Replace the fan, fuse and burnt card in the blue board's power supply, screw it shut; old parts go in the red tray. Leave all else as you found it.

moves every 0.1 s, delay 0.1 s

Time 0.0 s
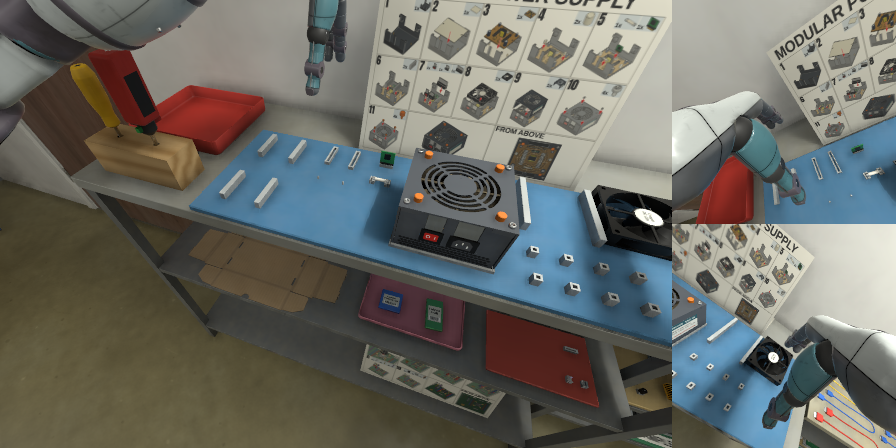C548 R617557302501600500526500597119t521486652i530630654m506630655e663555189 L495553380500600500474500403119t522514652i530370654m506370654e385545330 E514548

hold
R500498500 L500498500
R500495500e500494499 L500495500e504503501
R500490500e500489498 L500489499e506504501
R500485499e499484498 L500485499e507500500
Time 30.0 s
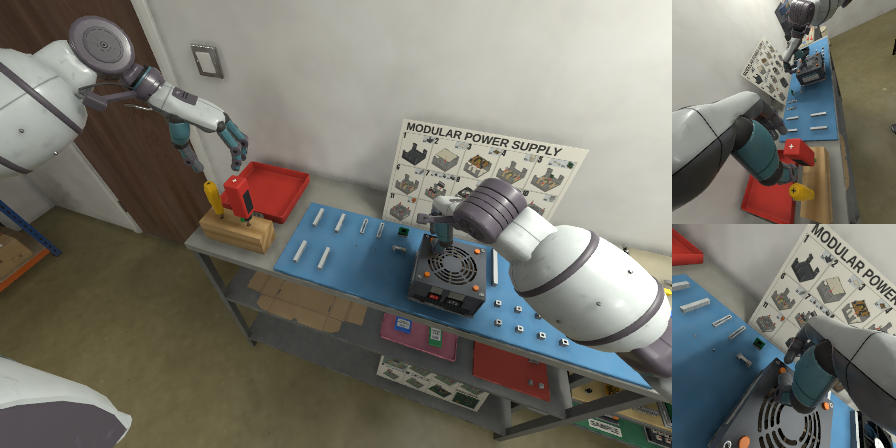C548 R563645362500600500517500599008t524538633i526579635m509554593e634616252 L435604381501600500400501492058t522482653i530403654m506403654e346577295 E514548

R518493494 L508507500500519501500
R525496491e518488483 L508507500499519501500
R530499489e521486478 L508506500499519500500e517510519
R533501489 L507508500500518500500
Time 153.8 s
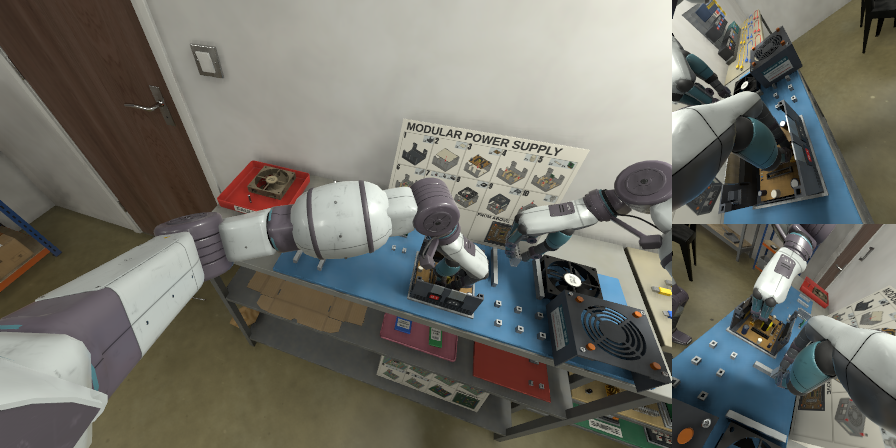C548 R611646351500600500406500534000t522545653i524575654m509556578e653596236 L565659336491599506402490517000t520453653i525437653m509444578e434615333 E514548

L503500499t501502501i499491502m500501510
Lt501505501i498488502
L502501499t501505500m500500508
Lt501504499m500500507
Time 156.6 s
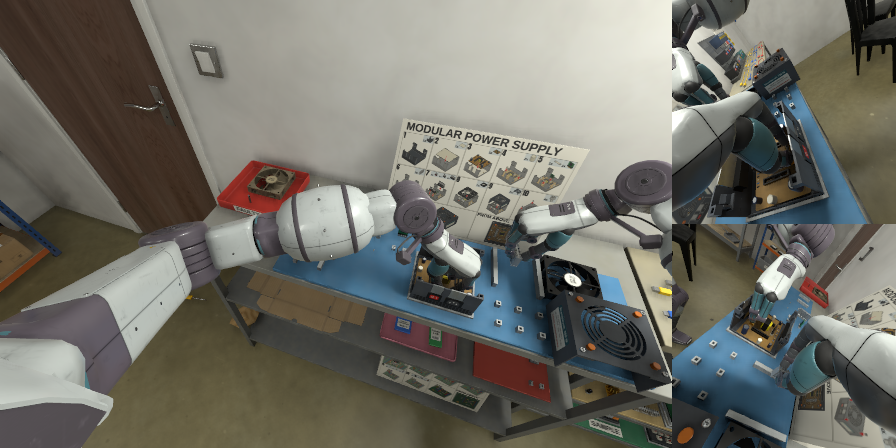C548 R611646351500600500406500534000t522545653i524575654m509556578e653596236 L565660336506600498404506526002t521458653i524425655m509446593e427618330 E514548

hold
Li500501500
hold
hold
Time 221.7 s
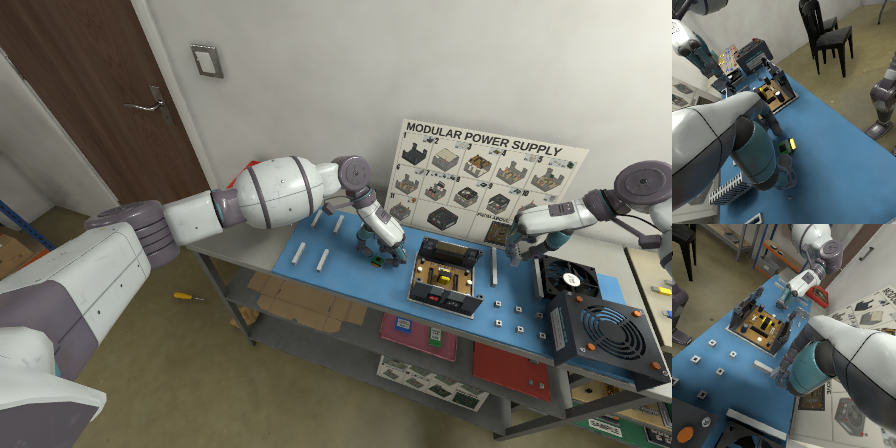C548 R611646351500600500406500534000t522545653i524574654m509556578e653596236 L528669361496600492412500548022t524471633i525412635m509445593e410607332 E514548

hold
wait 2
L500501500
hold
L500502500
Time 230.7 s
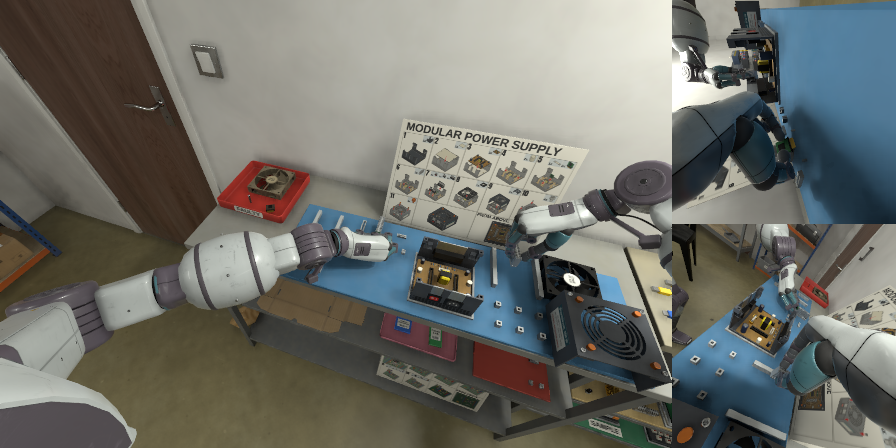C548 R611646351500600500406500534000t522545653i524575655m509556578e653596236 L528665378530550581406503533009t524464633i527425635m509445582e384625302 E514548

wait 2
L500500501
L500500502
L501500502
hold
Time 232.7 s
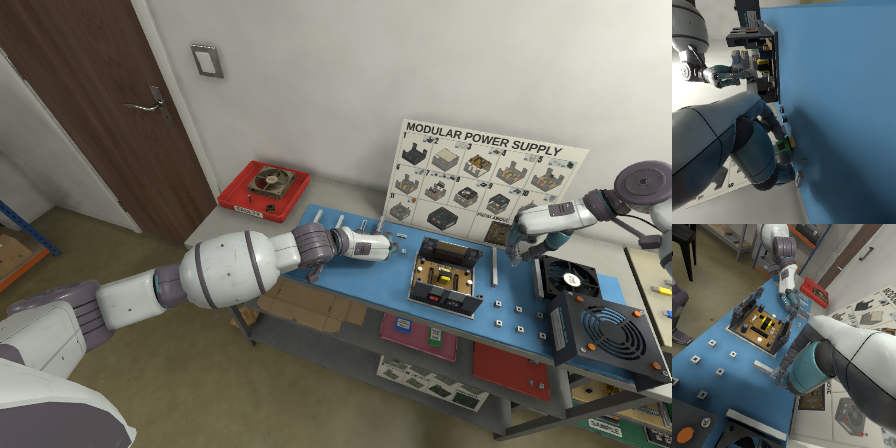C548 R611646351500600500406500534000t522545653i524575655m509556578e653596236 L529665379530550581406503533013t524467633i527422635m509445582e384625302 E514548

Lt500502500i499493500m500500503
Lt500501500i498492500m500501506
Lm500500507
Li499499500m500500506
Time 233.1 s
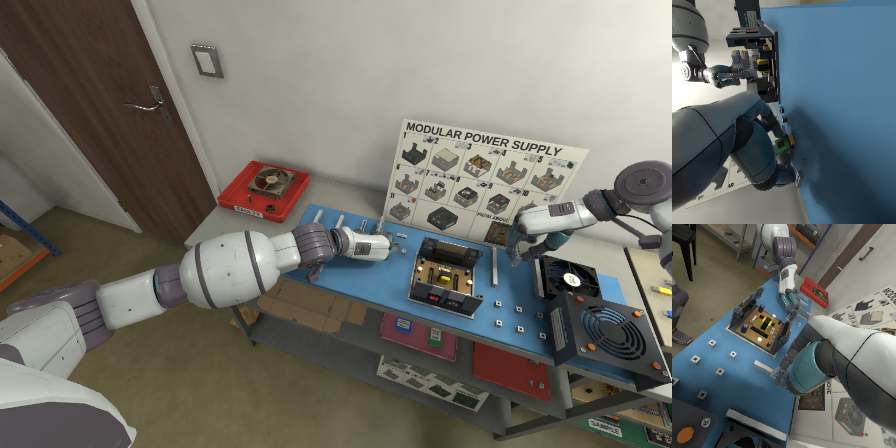C548 R611646351500600500406500534000t522545653i524575655m509556578e652596236 L529665379530550581406503533018t524468633i525414635m509446587e384625302 E514548

Li500502500m500500504
Lm500500503
hold
hold
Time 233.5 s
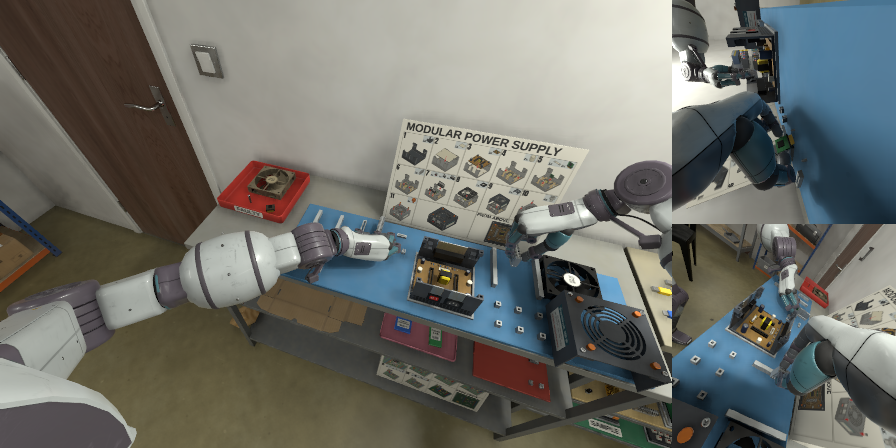C548 R611646351500600500406500534000t522545653i524575655m509556578e652596236 L529665379530550581406503533017t524468633i525415635m509445593e384625302 E514548

L499497495
L497494491
L496489488
L497486489
L498481491497500501500
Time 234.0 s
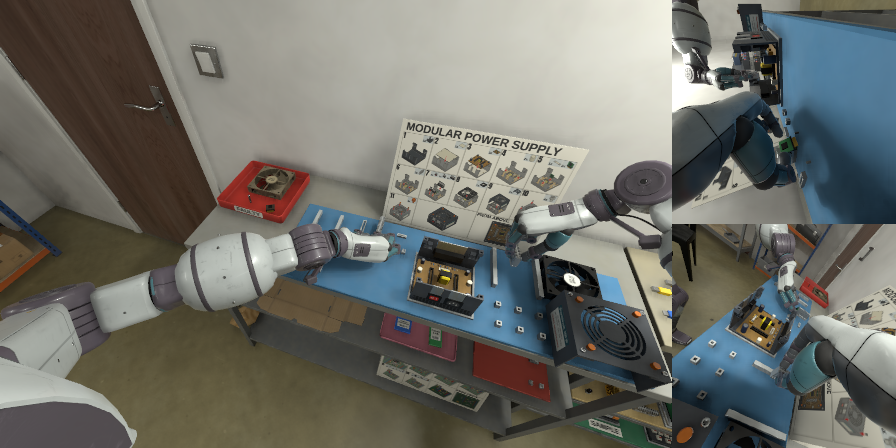C548 R611646351500600500406500534000t522545653i524575655m509556578e652596236 L527662375530550581406503533017t524468633i525415635m509445593e382625300 E514548

L498480495492500503500
L499484500487500504500
L502490503483500505500
L502494505481499506500
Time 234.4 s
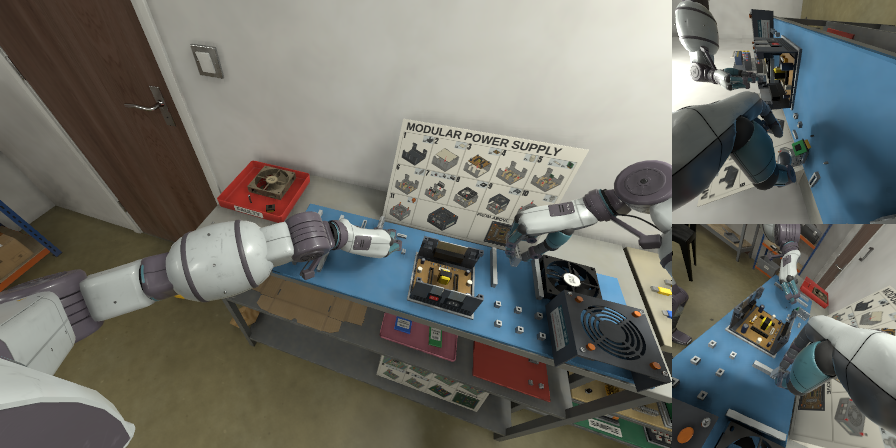C548 R611646351500600500406500534000t522545653i524575655m509556578e653596236 L527655373528558576406503533017t524468633i525415635m509445593e381619306 E514548

L502494505481500507500
L502495505481500507500
L503494506481500506500
L503495506481500506500
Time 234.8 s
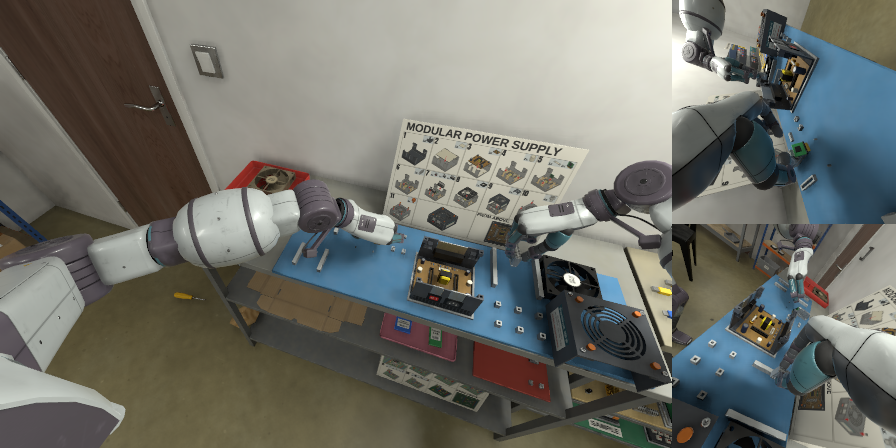C548 R611646351500600500406500534000t522545653i524575655m509556578e652596236 L527654374521580556405503531017t524468633i525415635m509445593e387608320 E514548

L503495507481500506500
L502495507481499507500
L503495506481499507500
L502495506481499506500
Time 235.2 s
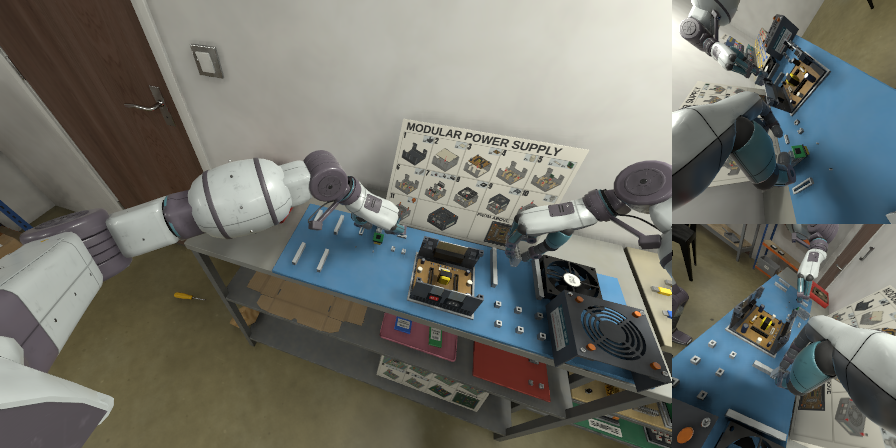C548 R611646351500600500406500534000t522545653i524575655m509556578e653596236 L528653376512593534405502530017t524468633i525415635m509445593e395603328 E514548

L503496506481500506500
L502496507481500506500
L503496507482500506500
L502497506483499506500
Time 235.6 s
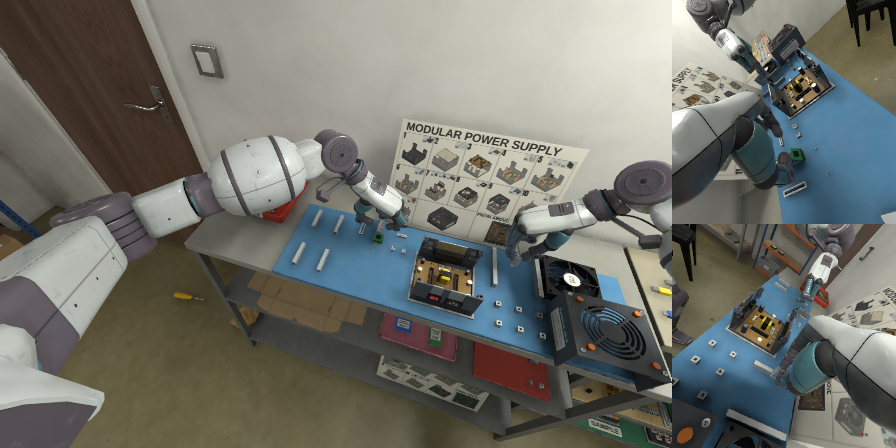C548 R611646351500600500406500534000t522545653i524575655m509556578e653596236 L528651377504600508404502529017t524468633i525415635m509445593e405601334 E514548

L502498505485499506500
L501499504488500505500
L502498503492500503500
hold
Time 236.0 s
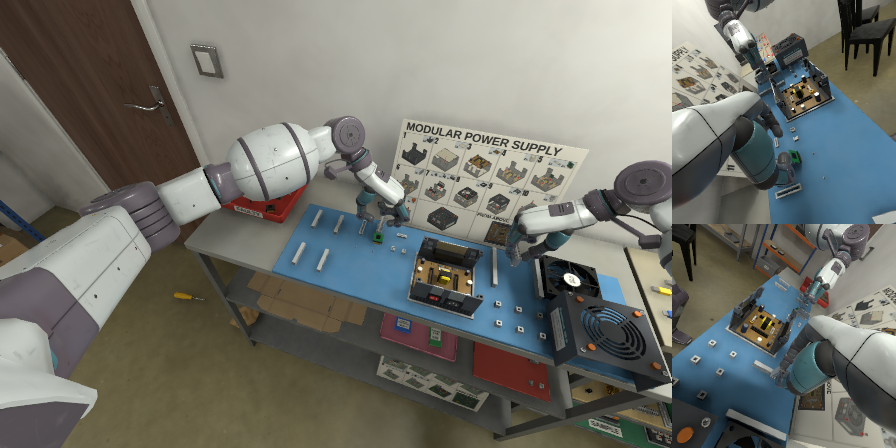C548 R611646351500600500406500534000t522545653i524575655m509556578e652596236 L529650378497599489404501529017t524468633i525415635m509445593e413600337 E514548

hold
hold
L499500500500500500500
hold
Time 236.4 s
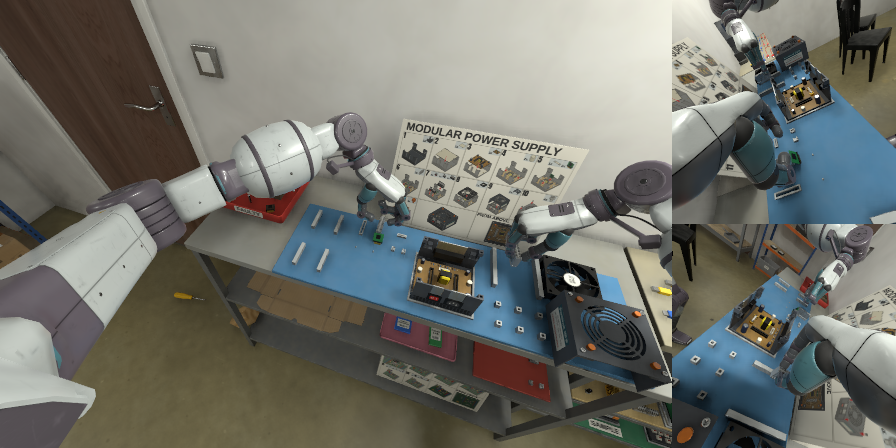C548 R611646351500600500406500534000t522545653i524575655m509556578e653596236 L529650379497599487404500528017t524468633i525415635m509445593e413600337 E514548

Lt501503504i499496506
Lt501515515i497482516
Lt501531519i496466517
Lt498537514i498466510
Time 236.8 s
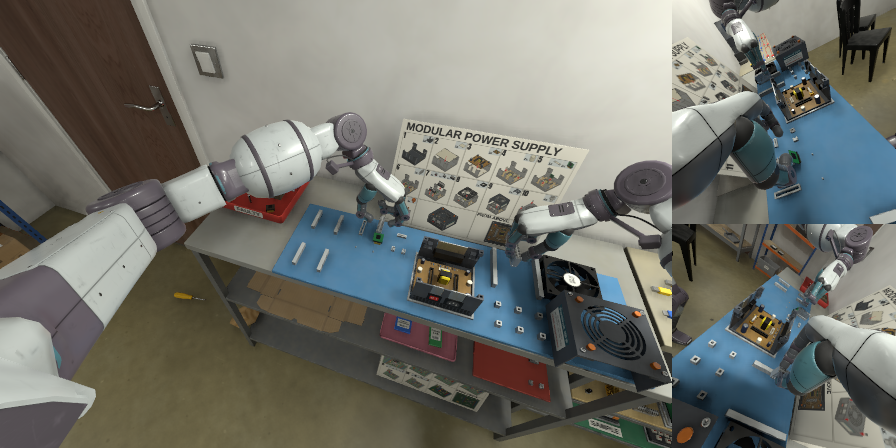C548 R611646351500600500406500534000t522545653i524575655m509556578e652596236 L529650379497599487404500528033t525477644i523402649m509445593e413600337 E514548

Lt498528504i500476501
Lt497514499
Lt498506498
hold
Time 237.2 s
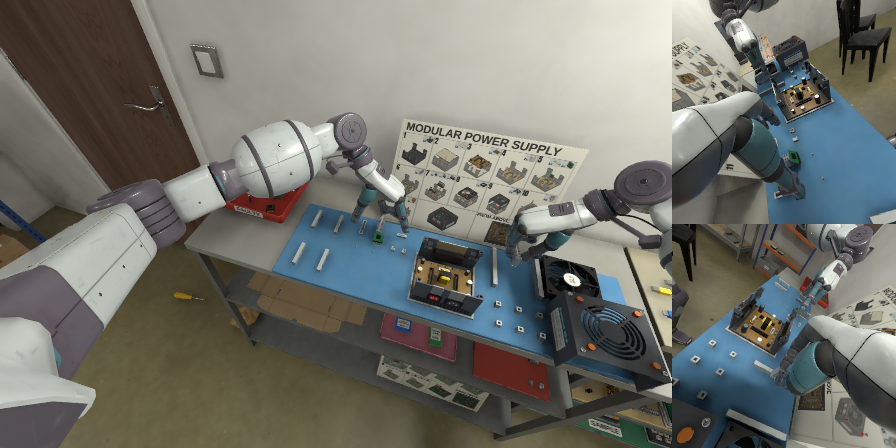C548 R611646351500600500406500534000t522545653i524575655m509556578e652596236 L529650379497599487404500528083t522512653i522371653m509445593e413600337 E514548

Lt500497501i500502501
Lt500492501i500505501
Lt500490501i500508501
Lt500490500i500509501
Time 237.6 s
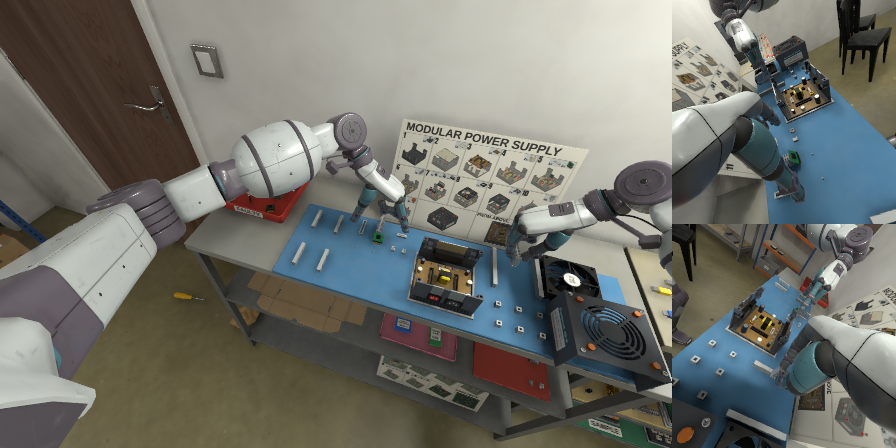C548 R611646351500600500406500534000t522545653i524575655m509556578e652596236 L529650379497599487404500528076t522507654i522375654m509445593e413600337 E514548

Lt500490500i500509501
Lt500490500i500510500
Lt500489500i500510500
Lt500489500i500510500
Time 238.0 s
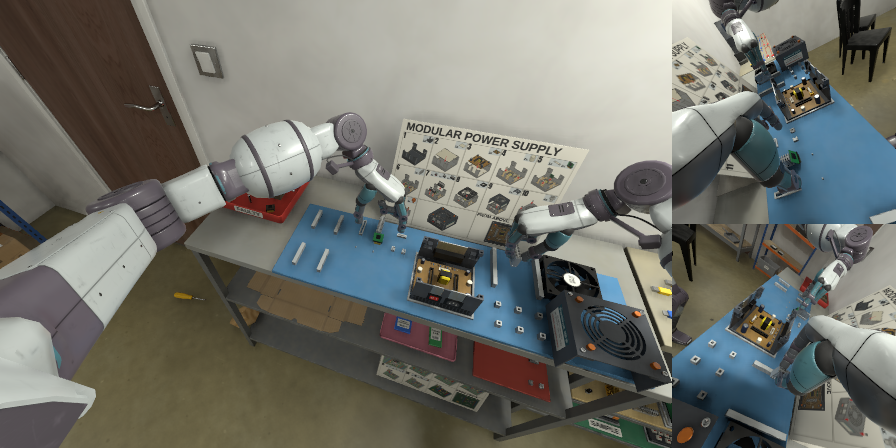C548 R611646351500600500406500534000t522545653i524575655m509556578e652596236 L529650379497599487404500528057t522494653i522388655m509445593e413600337 E514548

Lt500489500i500510500
Lt500491500i500511500
Lt500491500i500511500
Lt500491500i500511500
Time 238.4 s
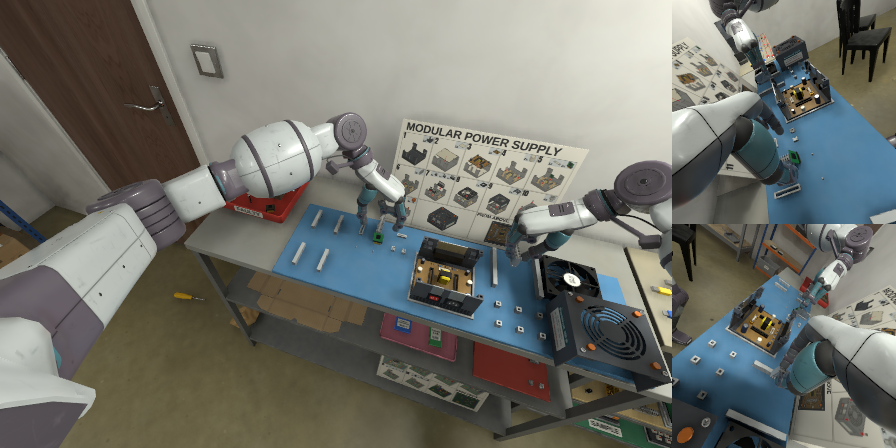C548 R611646351500600500406500534000t522545653i524575655m509556578e652596236 L529650379497599487404500528037t522482653i522402655m509445593e413600337 E514548

Lt500492500i500505500
Lt500498500i500505500
Lt500498500
Lt500498499i500505499m500500499
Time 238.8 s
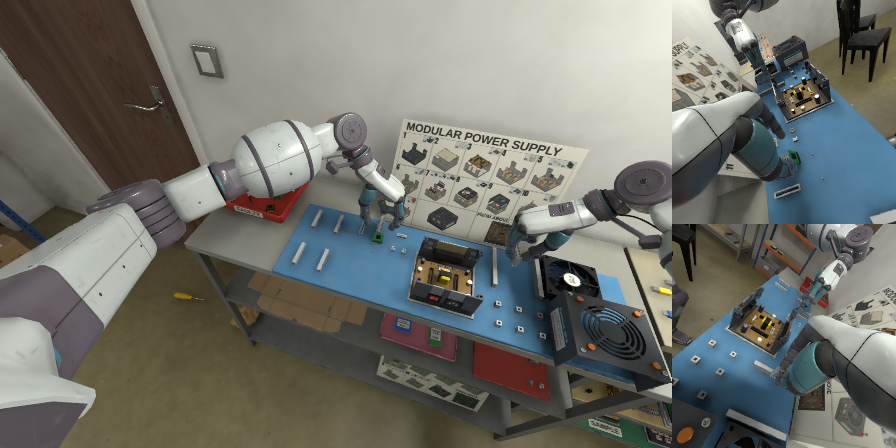C548 R611646351500600500406500534000t522545653i524575655m509556578e652596236 L529650379497599487404500528026t522474653i522410655m509445593e413600337 E514548

L500501500499500500500t500499500i500502500m499500500
L500508502496500500500
L500515505492500500500t500497500i500504500m500500499
L500518505491500500500t500499500i500501500m500500501
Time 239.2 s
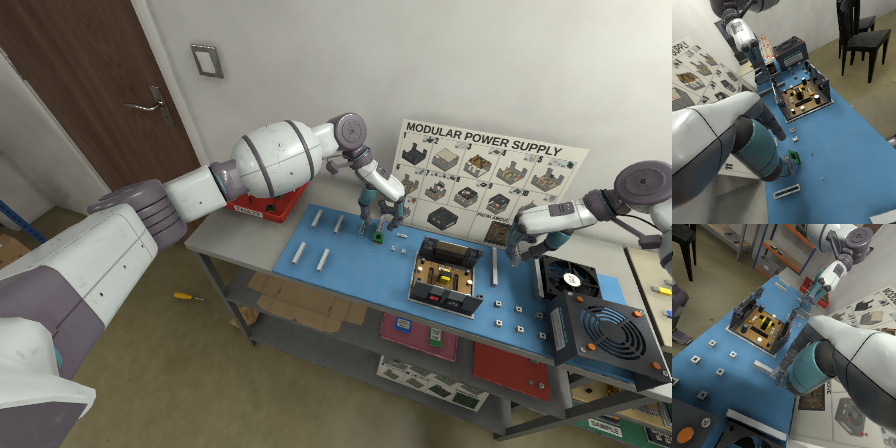C548 R611646351500600500406500534000t522545653i524575655m509556578e653596236 L529652379497599483404502528023t522473653i522413655m508445592e416601338 E514548

L500517504492499500500t500499500i500499500m500500501
L500514501i500498500
L499513498498500500500e502503499
L500512496e500502499
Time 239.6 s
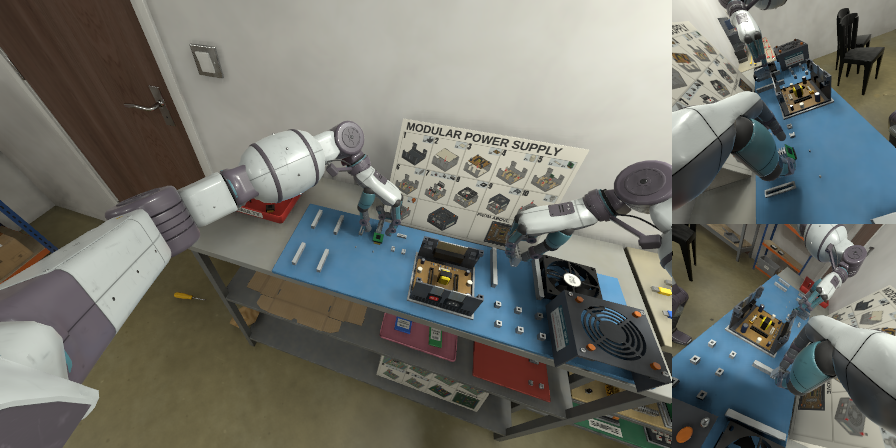C548 R611646351500600500406500534000t522545653i524575655m509556578e652596236 L529659380497596474404504527022t522471653i523413655m508445593e419604337 E514548

L500512496
L500508498
hold
hold
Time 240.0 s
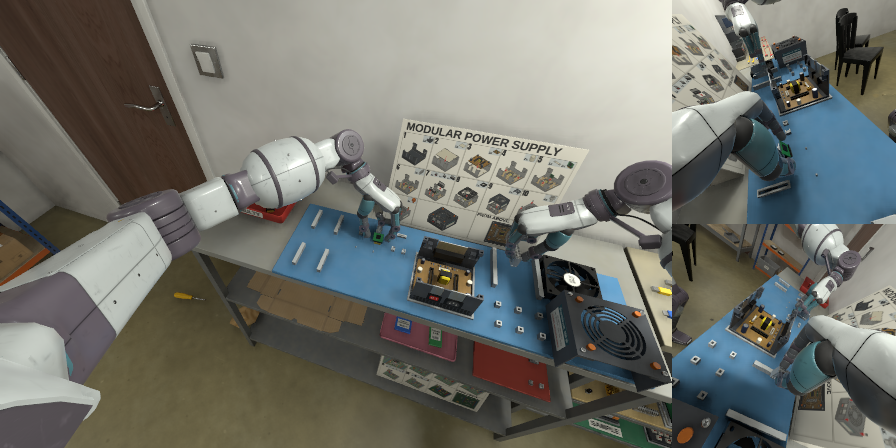C548 R611646351500600500406500534000t522545653i524575655m509556578e652596236 L529662378497596474404504528022t522472653i523413655m508445593e419605336 E514548

hold
Lt500498500i500502500
hold
Lt500496499i500504499m500500497
Lt500498500i500502500m500501500
Lt500497500i500503500m500500499
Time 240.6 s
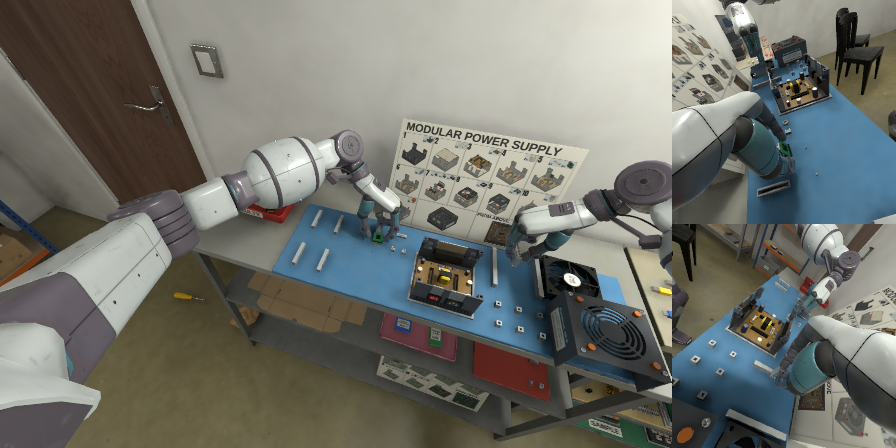C548 R611646351500600500406500534000t522545653i524575655m509556578e652596236 L529662378497596474404504528017t522469653i523416654m508445592e419605336 E514548

Lt500498500i500502500m500500497
Lm500500501
Lt499496500i500504500m500500502
hold
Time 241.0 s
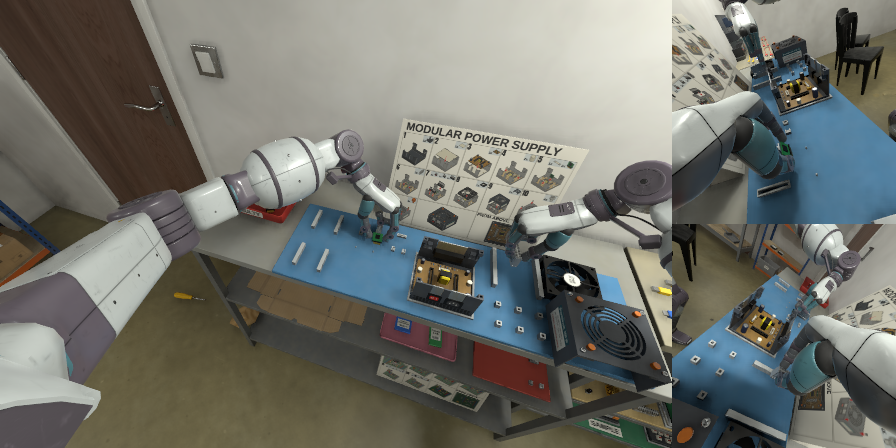C548 R611646351500600500406500534000t522545653i524575655m509556578e652596236 L529662379497596474404504528013t522466653i523418655m508446592e419605336 E514548

Lt499496500i500504500
Lt500499499i500502499
Lt501498499m500500497
Lt501496499i501504499m500501496
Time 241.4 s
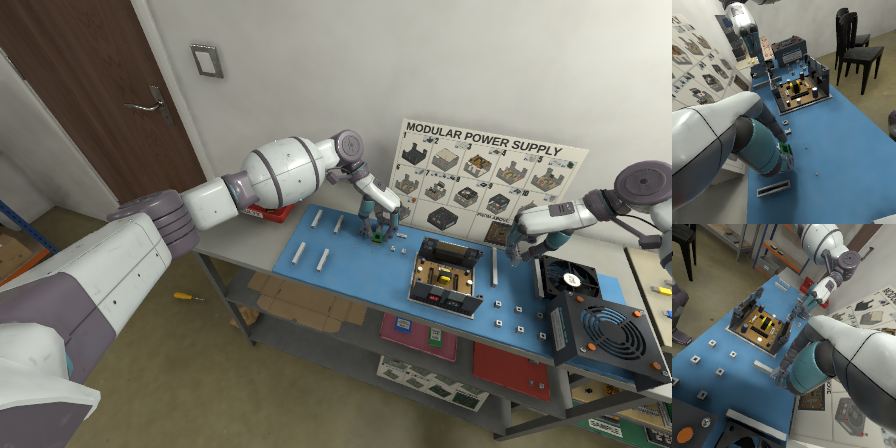C548 R611646351500600500406500534000t522545653i524575655m509556578e652596236 L529662379497596474404504528012t521465653i523420655m508446593e419605336 E514548

hold
Lm500500496
hold
hold
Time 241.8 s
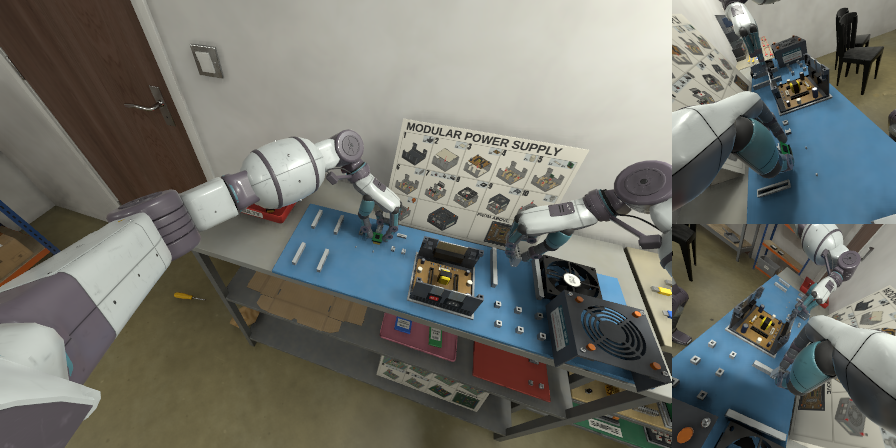C548 R611646351500600500406500534000t522545653i524575655m509556578e652596236 L529662379497596474404504528011t522464653i524420655m509446587e419605336 E514548

hold
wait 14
Lt501498500i500502500m500500499
Lt500499500i500501500m500500499
Lt500501500i500499500m500500501
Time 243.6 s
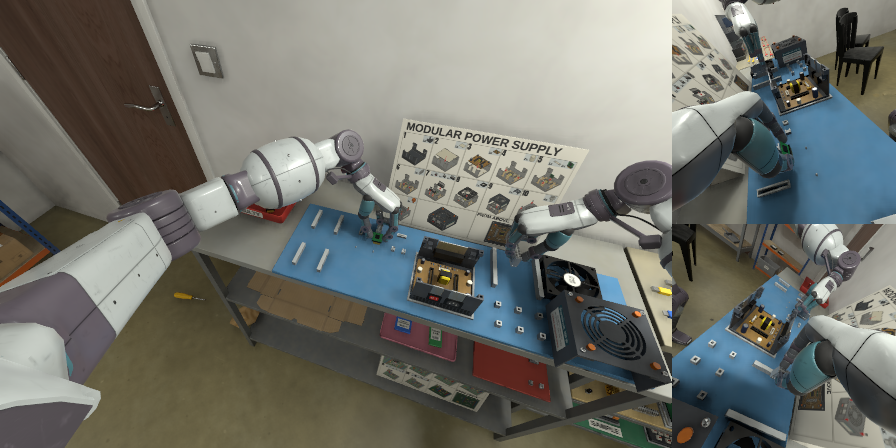C548 R611646351500600500406500534000t522545653i524575655m509556578e652596236 L529662379497596474404504528011t522465653i524419655m509446586e419605336 E514548

Lm500500501
Lt500501500i500499500
Lt500501500i500499500
Lt500502500i500499500
hold
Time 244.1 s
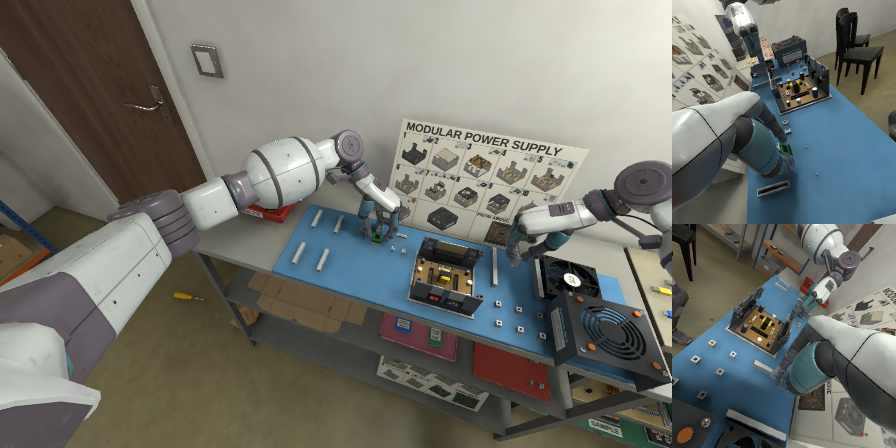C548 R611646351500600500406500534000t522545653i524575655m509556578e652596236 L529662379497596474404504528014t522467653i524418655m509446587e419605336 E514548

Li499499500m500500502
Li499498500m500500503
L500501501
L500501501500503498500m500500503
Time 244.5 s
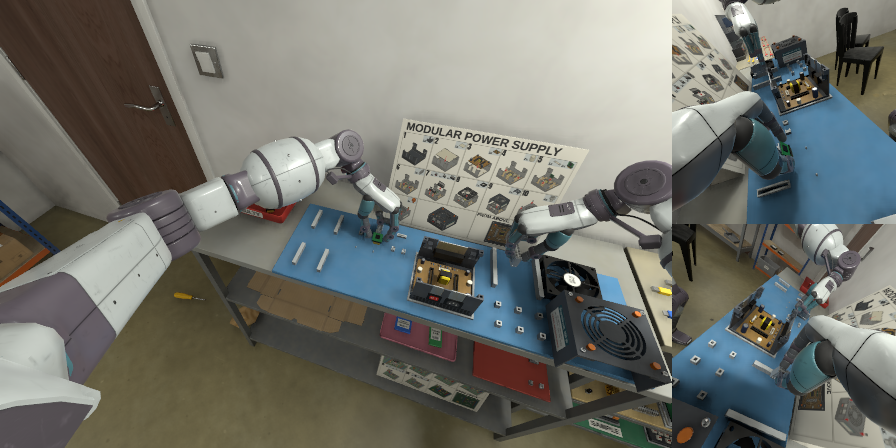C548 R611646351500600500406500534000t522545653i524575655m509556578e652596236 L529662379497596474404504528016t521468653i523416655m509446589e419605336 E514548

L501500501499505497500m500500503
Lt500501500
Lm500500502
hold
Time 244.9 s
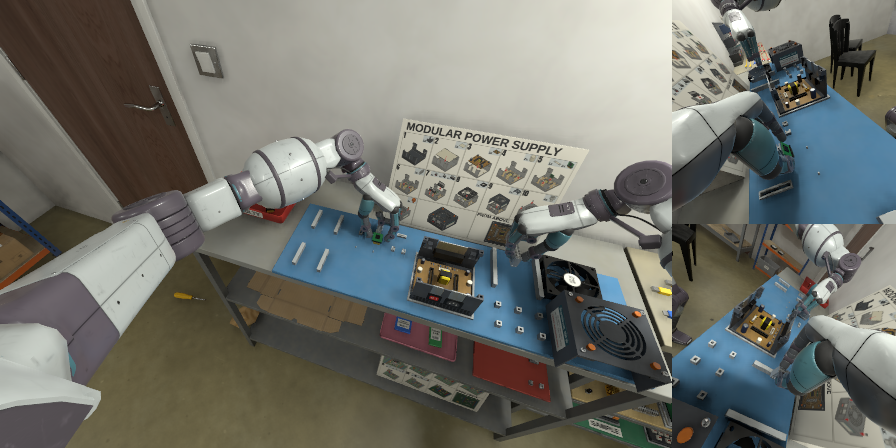C548 R611646351500600500406500534000t522545653i524575655m509556578e652596236 L529662379498596473406507532017t521468653i523415655m509446592e420605336 E514548

Lt500498500i500503500
Lt500495500i501506500
hold
Lt500496500i501506500
Lt500499499i500503499m500500499
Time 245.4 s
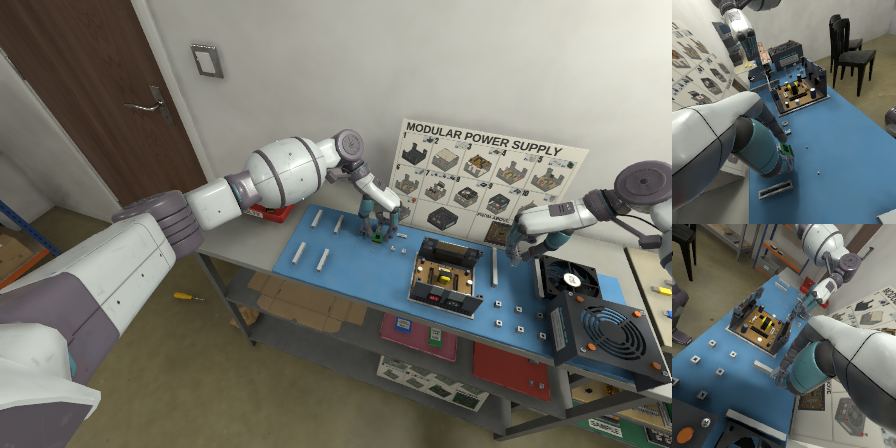C548 R611646351500600500406500534000t522545653i524575655m509556578e653596236 L529662379498596473405507532012t521465653i523419655m509446593e420605336 E514548

Lt500498499i500504499m500500497
Lt500497499i500503499m500500496
Lt500495499i500504499m500500496
Lm500500496
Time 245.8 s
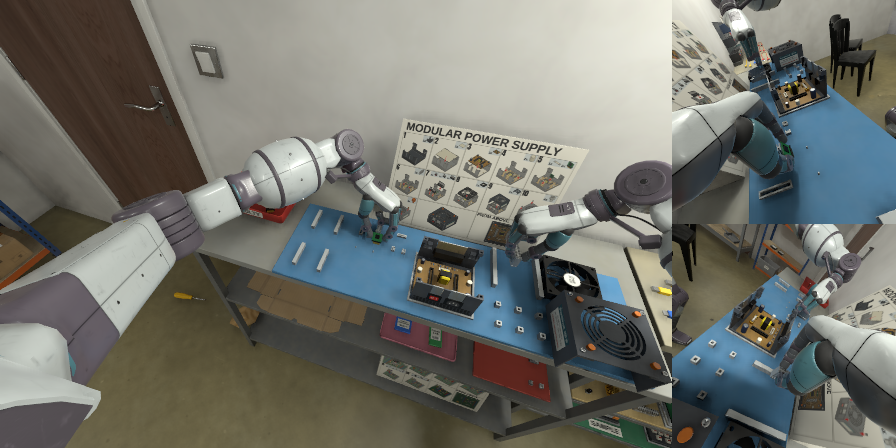C548 R611646351500600500406500534000t522545653i524575655m509556578e652596236 L529662379498596473405507532012t521466653i523421655m509446589e420605336 E514548

hold
hold
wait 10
Lt501497500i501503500m500500499
Lt500499500i500501500m500500499
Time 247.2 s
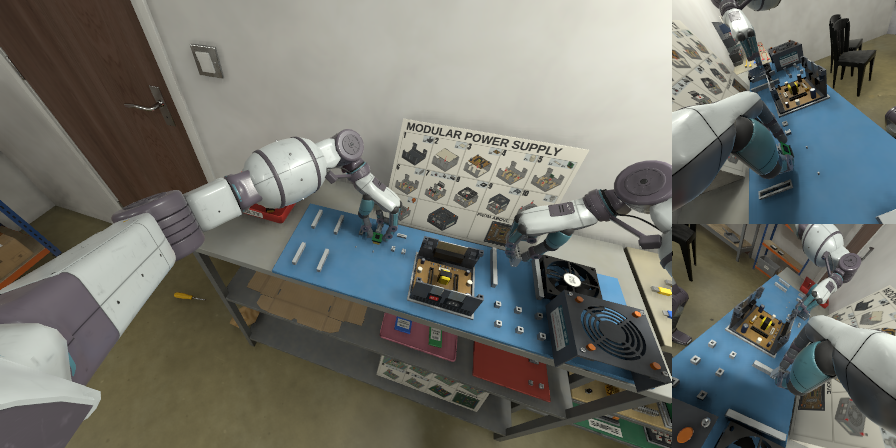C548 R611646351500600500406500534000t522545653i524575655m509556578e652596236 L529662379498596473405507532011t521465653i523421655m509446586e420605336 E514548

Lt500501500i500499500m500500501
Lm500500501
Lt500501500
Lt500501500i500499500
Lt500502500i499498500
hold
Li499497500m500500502
Lm500500503
hold
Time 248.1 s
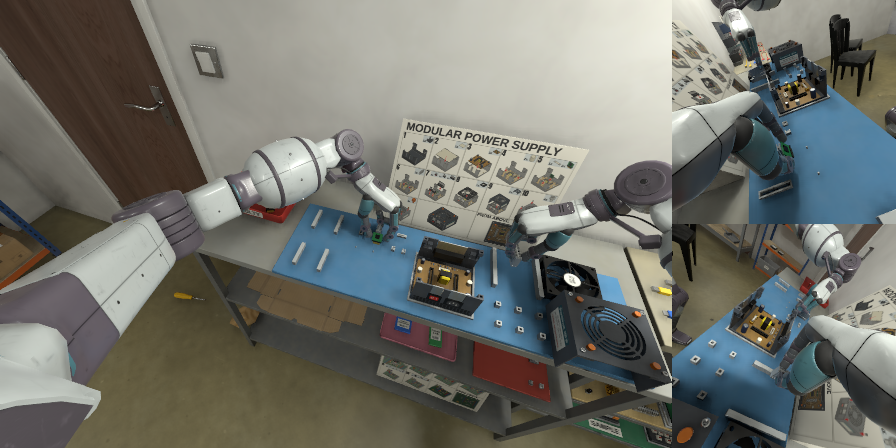C548 R611646351500600500406500534000t522545653i524575655m509556578e652596236 L529662379498596473405507532017t521469653i523417655m509446588e420605336 E514548

Lm500500503
Lm500500503
L500501501500501500500
Lm500500502
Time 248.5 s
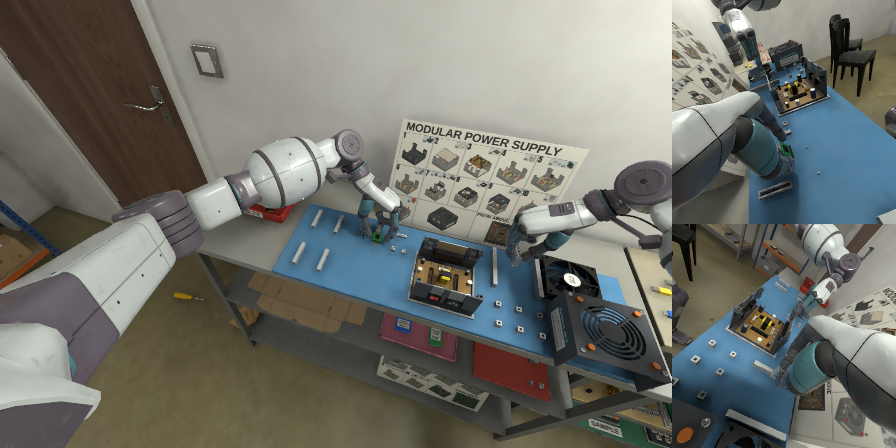C548 R611646351500600500406500534000t522545653i524575655m509556578e652596236 L529662379498596473405507532017t521469653i522415655m509446591e420605336 E514548

hold
hold
Lt501497500i501506499
Lt500495500i501507499
Li501506500
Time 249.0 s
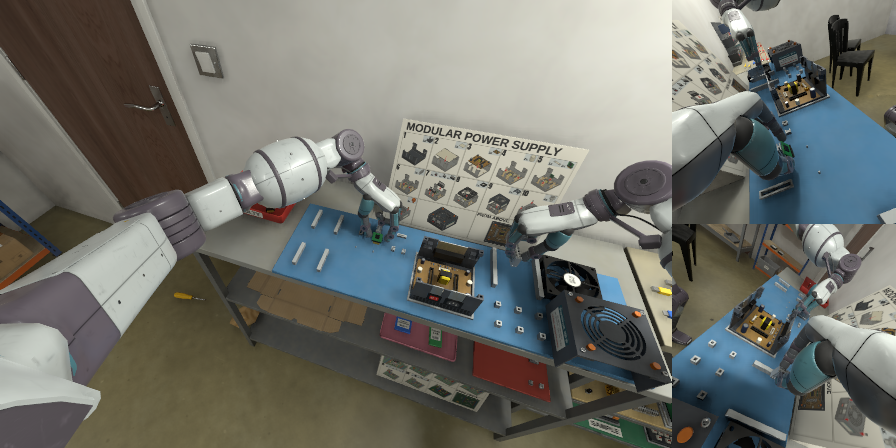C548 R611646351500600500406500534000t522545653i524575655m509556578e652596236 L529663379498596473406507533014t521467653i523419655m509446593e421605337 E514548

Lt500501500i500499500
Lt500498499i500502499m500500498
Lm500500496
Lt501496499i501504499
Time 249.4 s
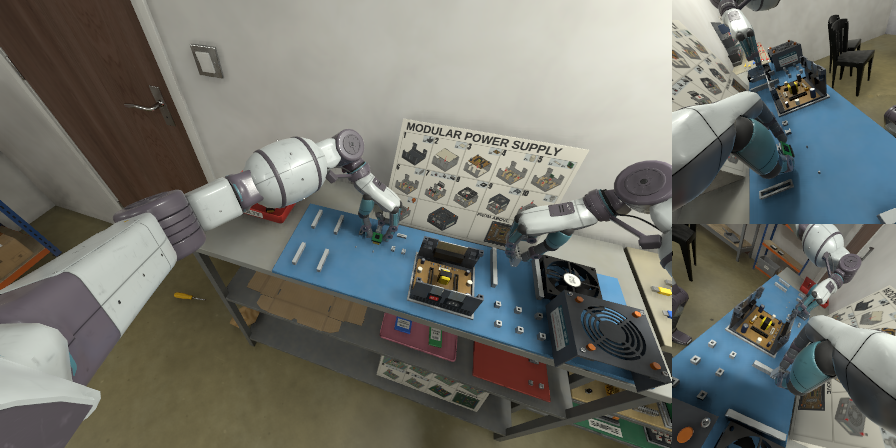C548 R611646351500600500406500534000t522545653i524575655m509556578e652596236 L529663379498596473406507533012t521466653i523420654m509446592e421605337 E514548

Lm500500496
Li500503500m500500497
Lm500500497
Lt500497500
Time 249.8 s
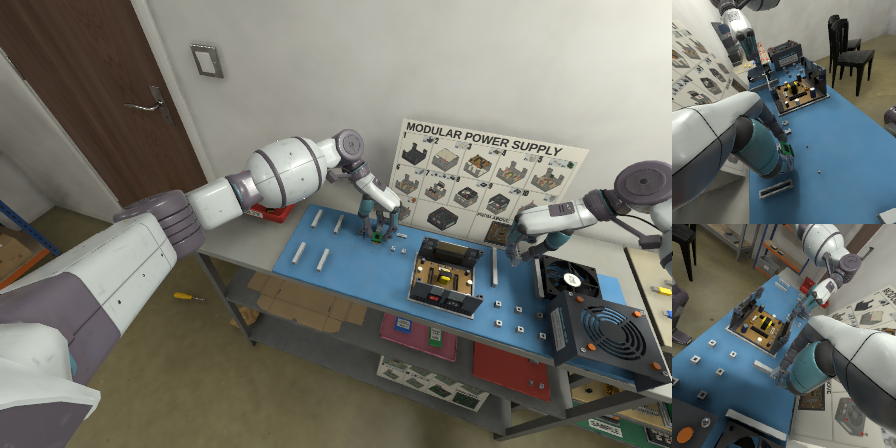C548 R611646351500600500406500534000t522545653i524575655m509556578e652596236 L529663379498596473406507533012t522466653i523420655m509446587e421605337 E514548

hold
hold
hold
hold
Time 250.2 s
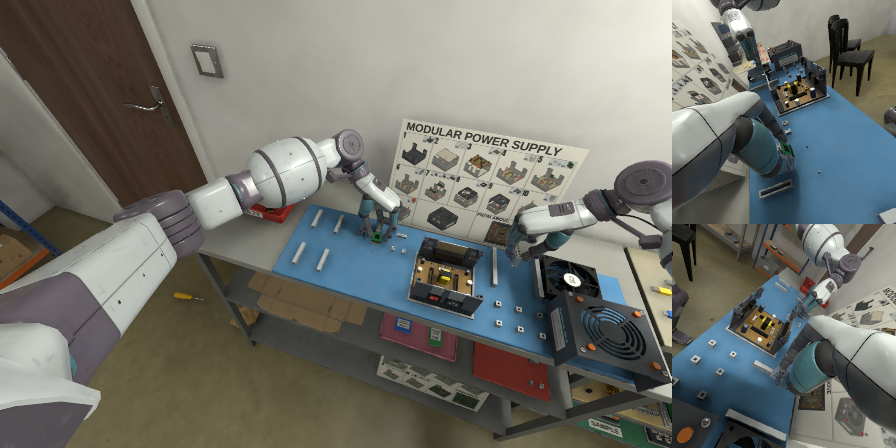C548 R611646351500600500406500534000t522545653i524575655m509556578e652596236 L529663379498596473406507533012t521466653i523420655m509446586e421605337 E514548

hold
hold
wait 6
L499497498t501496499i501504499
L499494496502500499500m500499499
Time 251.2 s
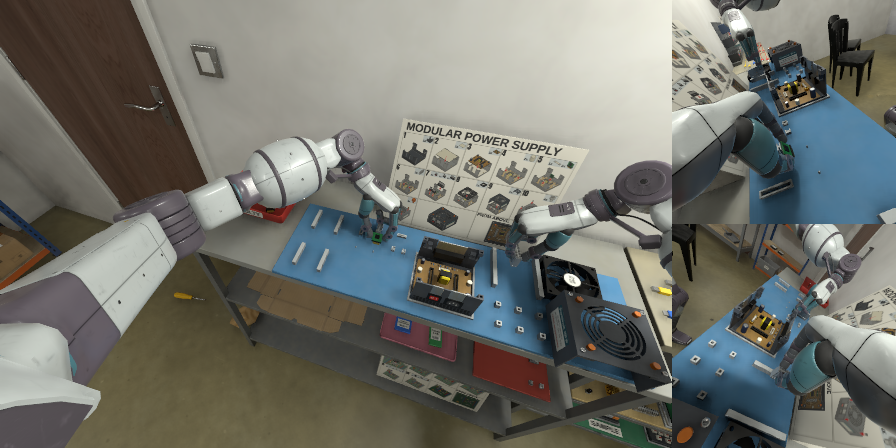C548 R611646351500600500406500534000t522545653i524575655m509556578e652596236 L529663379498596473406507533012t521466653i523420655m509446586e421605337 E514548

L499494495504500498500t501495499i501505499m500499498
L500496494507500497500t500495499
L501497493508500497500
L501496493509500497500
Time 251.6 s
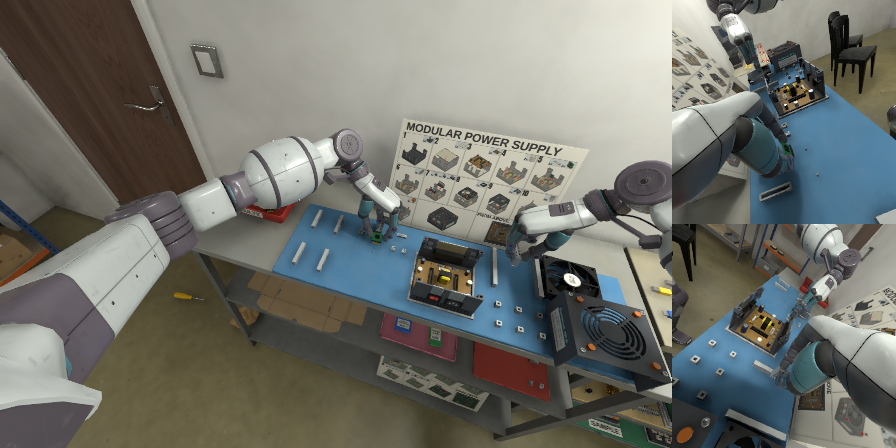C548 R611646351500600500406500534000t522545653i524575655m509556578e653596236 L529661377501598480406507533012t522465653i524421655m509445584e415606335 E514548

L501496493508500497500
L500497493508499497500
L500498493508499497500
L501497493508500497500
